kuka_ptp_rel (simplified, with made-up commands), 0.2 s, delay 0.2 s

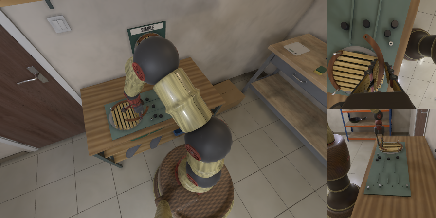R joints -16 15 35 102 -1 28 94, 508 135 97, 1 -1 -100, -98 -22 -1, 19. Torso joints 243. Camera 39 166 938, 46 -21 -86, -41 -91 0

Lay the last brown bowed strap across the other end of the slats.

PTP_REL {A1 -2.65, A2 0.61, A3 -0.05, A4 -0.60, A5 0.06, A6 0.13, A7 7.35}
GRIP(9.3)
